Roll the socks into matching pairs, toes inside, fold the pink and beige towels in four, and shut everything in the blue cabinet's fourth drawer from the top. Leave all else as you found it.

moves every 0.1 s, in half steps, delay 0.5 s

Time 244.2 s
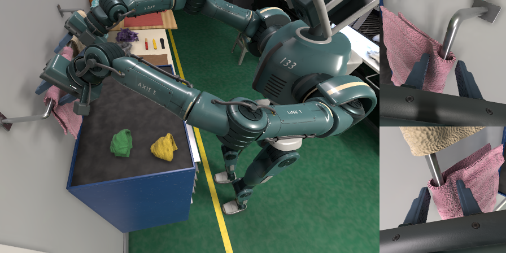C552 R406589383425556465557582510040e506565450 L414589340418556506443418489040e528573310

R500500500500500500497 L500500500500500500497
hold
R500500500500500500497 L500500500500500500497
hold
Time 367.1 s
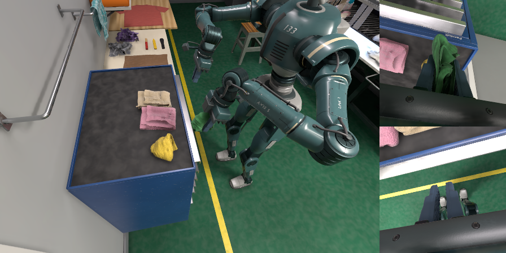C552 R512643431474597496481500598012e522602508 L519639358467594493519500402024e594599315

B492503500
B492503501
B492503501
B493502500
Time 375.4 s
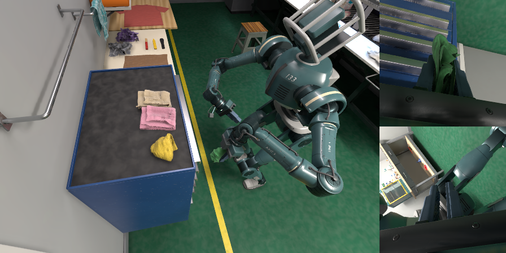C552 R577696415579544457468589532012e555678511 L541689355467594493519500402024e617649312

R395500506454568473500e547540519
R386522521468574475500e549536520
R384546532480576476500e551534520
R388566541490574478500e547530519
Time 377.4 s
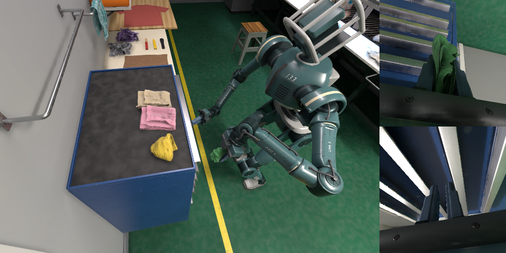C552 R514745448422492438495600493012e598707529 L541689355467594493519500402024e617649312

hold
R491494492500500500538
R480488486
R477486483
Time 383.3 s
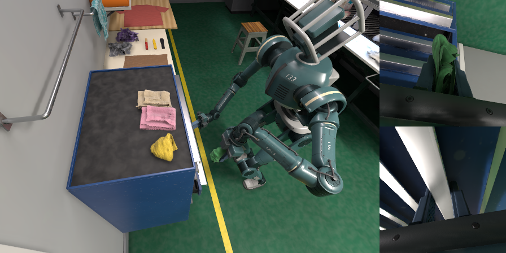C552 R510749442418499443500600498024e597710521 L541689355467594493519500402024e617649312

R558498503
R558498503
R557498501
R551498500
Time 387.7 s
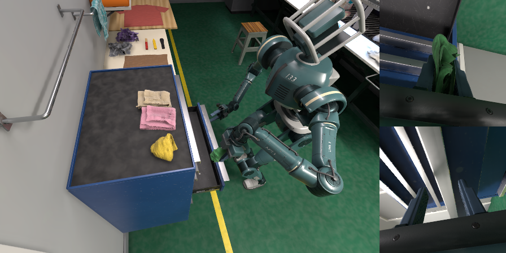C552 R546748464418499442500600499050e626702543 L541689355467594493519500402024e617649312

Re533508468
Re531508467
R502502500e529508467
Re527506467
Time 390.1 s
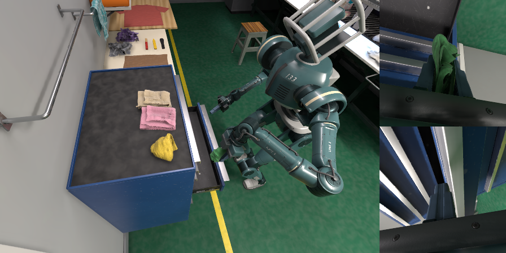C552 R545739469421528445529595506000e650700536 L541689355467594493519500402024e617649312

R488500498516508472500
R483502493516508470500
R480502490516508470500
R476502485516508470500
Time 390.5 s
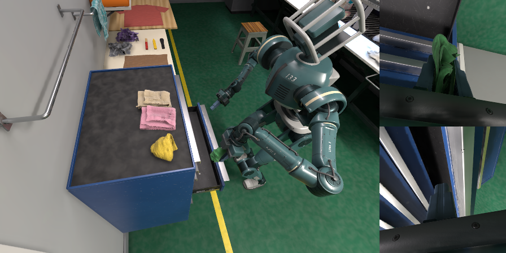C552 R545732470429550450551585511000e626687558 L541689355467594493519500402024e617649312

R473504481516508470500
R470502478516508470500
R470502476516508472500
R468502475516508472500
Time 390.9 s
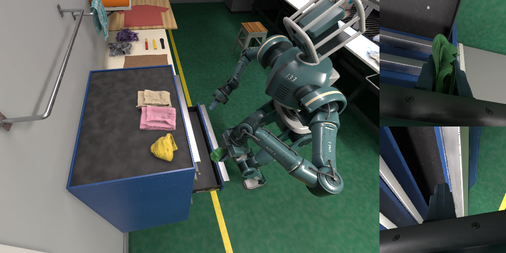C552 R542732469440569461570570517000e610685559 L541689355467594493519500402024e617649312

R468502474516508470500
R471500472516508470500e426504429
R473502472517508473500e432496432
R473506470516508472500
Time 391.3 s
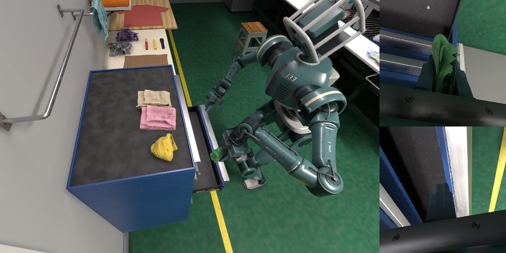C552 R536733465455585473584551520000e596692549 L541689355467594493519500402024e617649312

R475518461514504470500
R479530459514502472500
R486540465513502474500
R492546478510502482500
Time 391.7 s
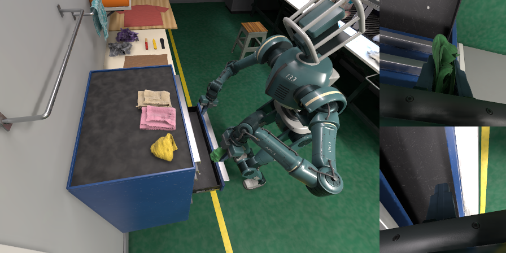C552 R529733459473595487593529520000e581696534 L541689355467594493519500402024e617649312

R498546491
R500546500
R502546502
R500536502
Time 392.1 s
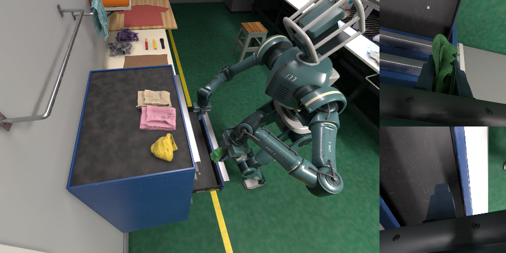C552 R525737452492600497598509520000e569695516 L541689355467594493519500402024e617649312

R500518502500500500500
R500504500
hold
hold
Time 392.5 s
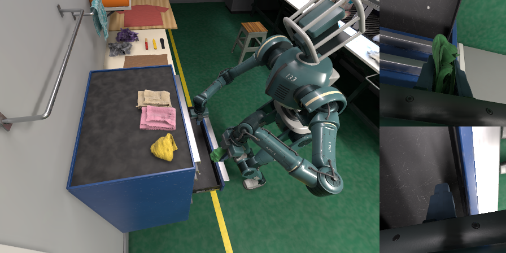C552 R524748449500600502598499519000e568696509 L541689355467594493519500402024e617649312

hold
hold
hold
hold
hold
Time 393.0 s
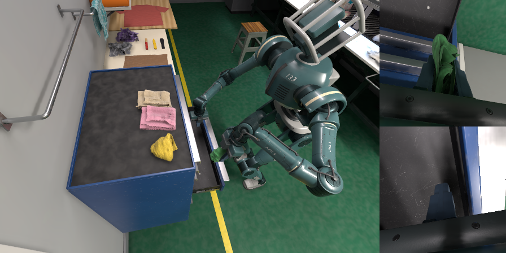C552 R524752449500600502598499519000e569697508 L541689355467594493519500402024e617649312

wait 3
R502500500
R506500501
R510500502
R510500502
R510500502
R512500502
R512500502
R510500502
R510500502
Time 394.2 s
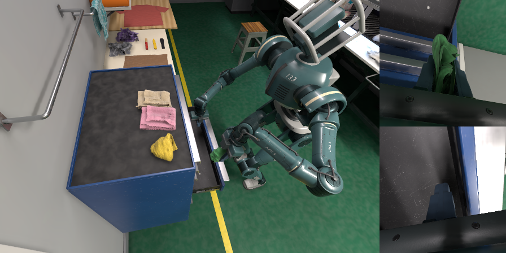C552 R525752449500600502598499519000e570697509 L541689355467594493519500402024e617649312

R512500502
R512500502
R512500502
R511502504
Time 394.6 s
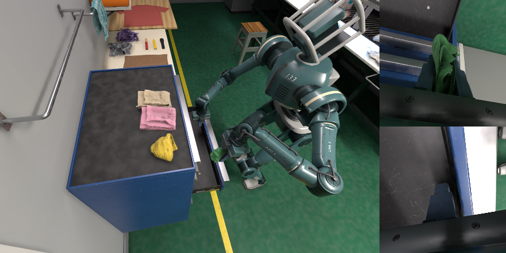C552 R527752450500600502598500519000e571698511 L541689355467594493519500402024e617649312

R513502505
R513502505
R515502505
R513502505
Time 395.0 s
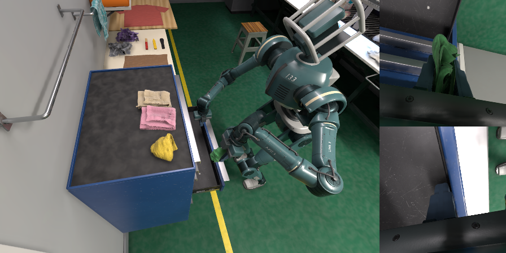C552 R529752450500600501598500519000e572698512 L541689355467594493519500402024e617649312

R513502505
R513502505500500500500
R513502505
R513502505
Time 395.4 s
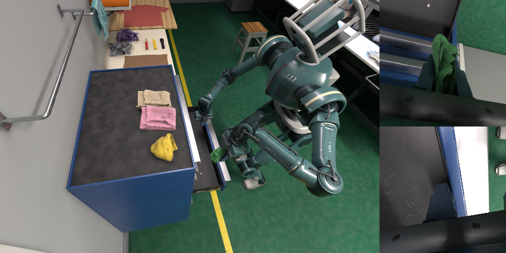C552 R532752450500600501598500519000e573699513 L541689355467594493519500402024e617649312

R513502505
R513502505
R513502505
R513502505
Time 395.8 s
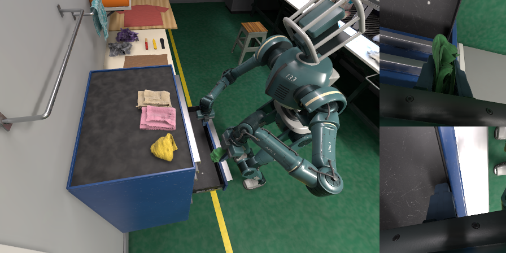C552 R534752451500600501598500519000e574699515 L541689355467594493519500402024e617649312

R515502505
R515502505
R513502505
R513502505
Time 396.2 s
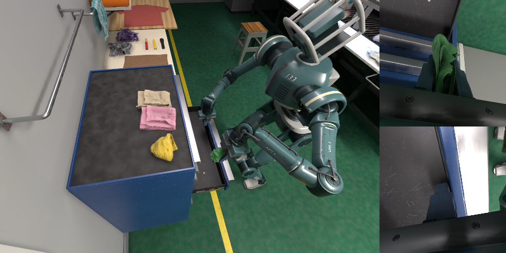C552 R536752451499600501598500519000e576700516 L541689355467594493519500402024e617649312

R513502505
R515502505
R513502505
R515502505
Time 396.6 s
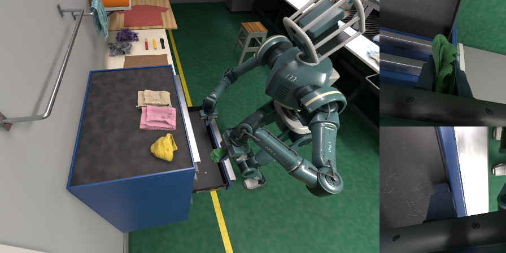C552 R539752452499600501598500519000e577700517 L541689355467594493519500402024e617649312

R515502505
R515502505
R513502505
R513502505
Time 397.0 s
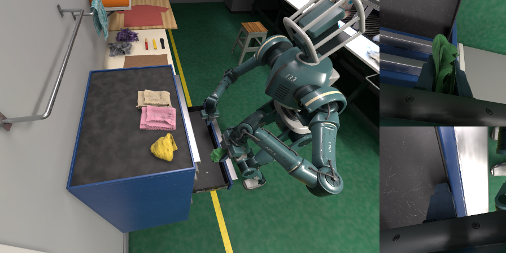C552 R541752452499600501598501519000e578701518 L541689355467594493519500402024e617649312

R513502505
R513502505
R513502505
R515502505
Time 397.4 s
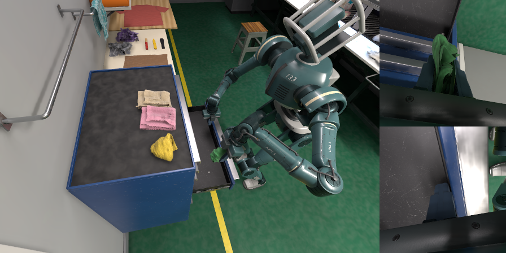C552 R544752453499600500598500519000e579701520 L541689355467594493519500402024e617649312

R515504505
R513504505
R513502505500502500500
R513502505
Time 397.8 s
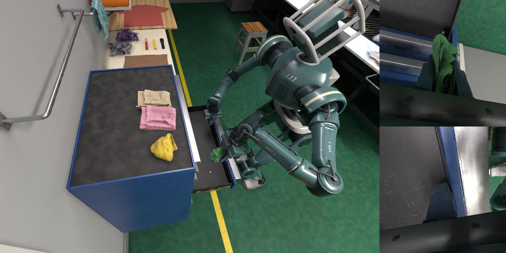C552 R546752453500600500598500519000e580702521 L541689355467594493519500402024e617649312

R515504505500500498500
R513504505
R515504505
R515504505
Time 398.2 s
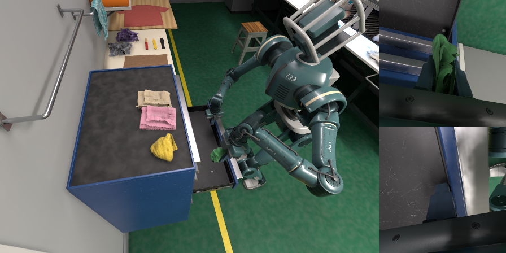C552 R549752454499600500598500519000e581702522 L541689355467594493519500402024e617649312

R515504505
R513504505
R513504505
R513504505
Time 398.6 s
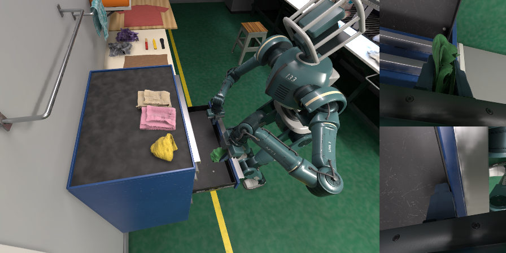C552 R551752454499600500598501519000e583702523 L541689355467594493519500402024e617649312

R515504505
R515504505
R516504503
R514504503
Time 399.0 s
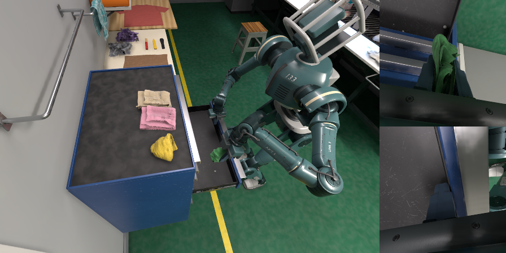C552 R553752455499600500598501519000e584703524 L541689355467594493519500402024e617649312

R514504503
R515504505
R516504503
R516504503
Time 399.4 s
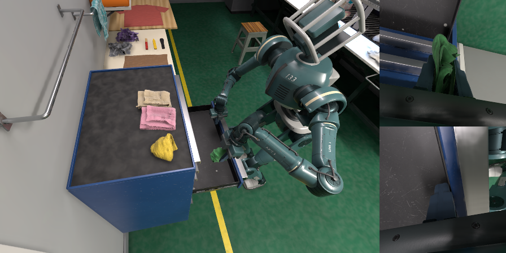C552 R556752455499600500598501519000e585703525 L541689355467594493519500402024e617649312

R516504503
R516504503
R516504503
R516504503
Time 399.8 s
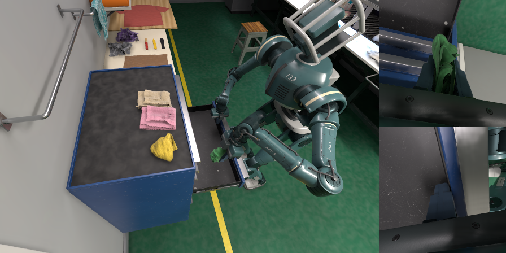C552 R558752456499600500598501519000e586703526 L541689355467594493519500402024e617649312

hold
hold
hold
hold
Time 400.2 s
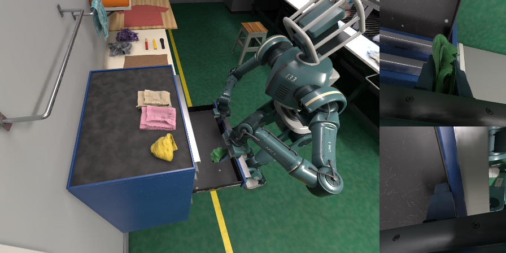C552 R560752456499600500598501518000e587703527 L541689355467594493519500402024e617649312

R498482500 L493526503
R492460498498502500500 L487552504
R484448497 L487564506
R482446499500500500530 L487562506
R480442500498500502500 L487562504496502501500
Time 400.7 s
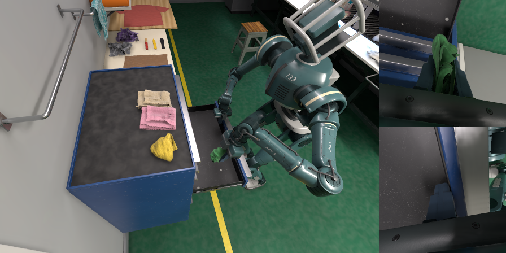C552 R562752457500600500598500519000e588703527 L541689355467594493519500402024e617649312

R475438505493500505500e464468517 L487562502490502500500
R468434516491500506500e455446542 L487562504488500498500
R466432528489500506500e468446549 L487562504488500498500
R465428536489500506500 L489564502486500497500
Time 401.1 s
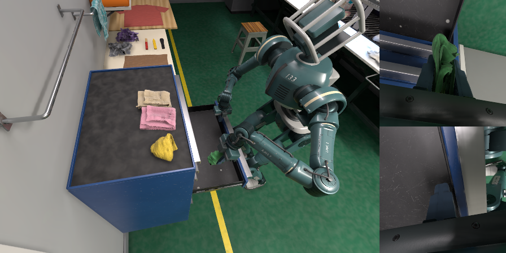C552 R561745457500600499598501518000e586702527 L539698355467594493519500402024e616652313

R461426541488498508500e488448553 L489562502486500497500
R459424543488498508500e487436557 L487560504486500497500
R459426541491500506500e492442549 L487558504486498497500
R461428535490500508500e499454536 L487556502486500497500
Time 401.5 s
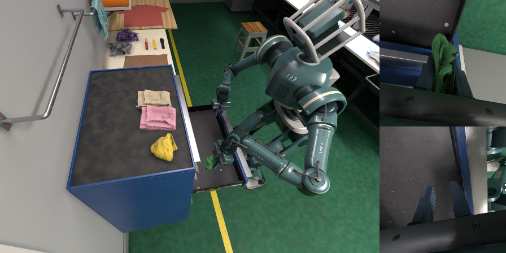C552 R555732458497600495598504518030e578695531 L536712356467594488518494402024e613658315

R464430528488498508500 L488554500486500499500
R470434519491498506500 L486550499490500500500
R471438511493500505500 L485546501
R472440507495500503500 L485544503
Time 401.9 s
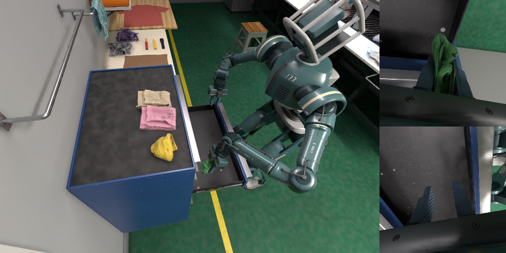C552 R547716467491599486598511518030e575684543 L534725357469593479517484403023e607664320

R472442507495500503500e481470502 L485542503e486512518
R473444505493500503500e482462507 L484540501
R475444505495498503500e483466503 L482538500
R475444503495498505500e484470499 L484538501
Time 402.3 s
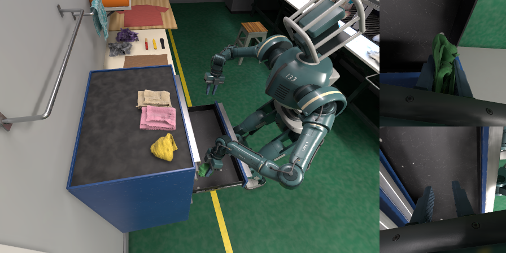C552 R539700473486597479597518518030e575675549 L531737357470591470517474405023e602669326

R475446501493500505500e485464501 L484536501
R478450500493500503500e485466501 L484534499
R478452498495498503500e485478495 L484528499
R488472500 L490516500
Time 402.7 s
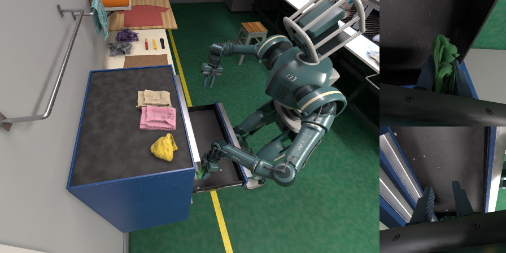C552 R533687475484595475596521517030e571668550 L527747358470591470517474405023e599673329

R496490499
L500500500
hold
hold
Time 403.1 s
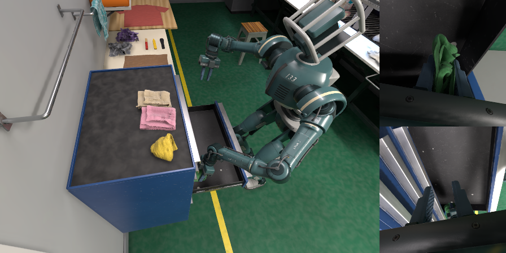C552 R528675475481594471595525517030e568661550 L524755358470591470517474405023e597676334

hold
hold
hold
hold
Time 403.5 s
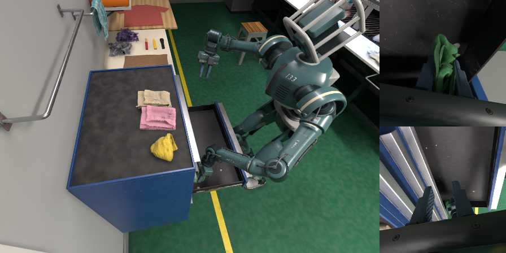C552 R526671475480593470595526517030e566660549 L522757358470591470517474405023e596677335

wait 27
L500502500
L500506500
L500510500
L500510500
L500508500
L500508500
L500510500
L500510500
L500508500
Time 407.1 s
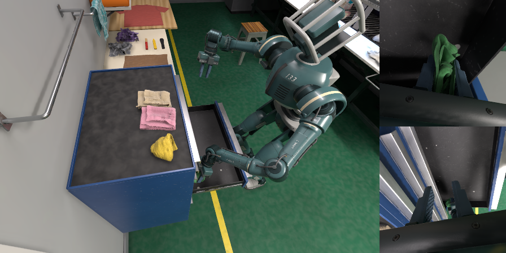C552 R526671475480593470595526517030e566660549 L522758358470591470517474405023e596678336

L500508500
L500508500
L500508500
L500508500
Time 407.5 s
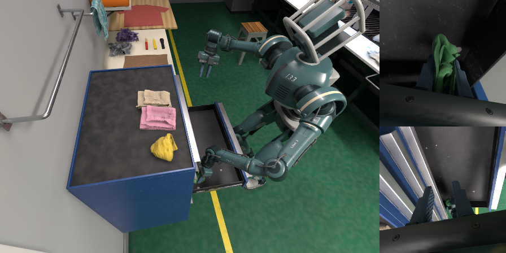C552 R526671475480593470595526517030e566660549 L522760358470591470517474405023e596679337

L500508500
L500508500
L500510500
L500510500
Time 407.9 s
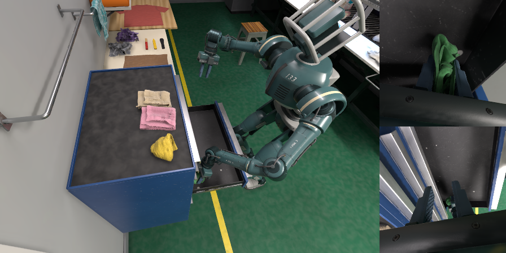C552 R526671475480593470595526517030e566660549 L522762358470591470517474405023e596679337

L502508500
L502506500
L500500500
hold
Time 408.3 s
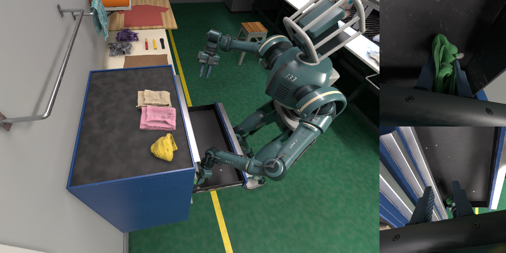C552 R526671475480593470595526517030e566660549 L522764358470591470517474405023e596680338

hold
hold
hold
hold
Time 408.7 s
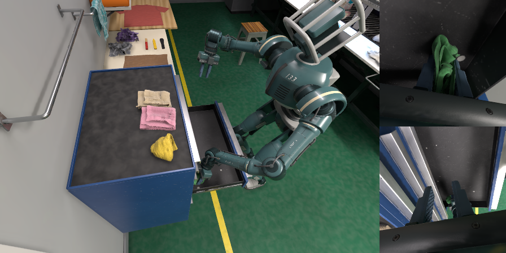C552 R526671475480593470595526517030e566660549 L522765358470591470517474405023e596681339

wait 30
L502496502502498500512
L501494506504498501519
L498496508504498499500
L497498507506500499514
L497498507506500501500
L498498508504500503508
L498500508504500501500
L498500508506500501508
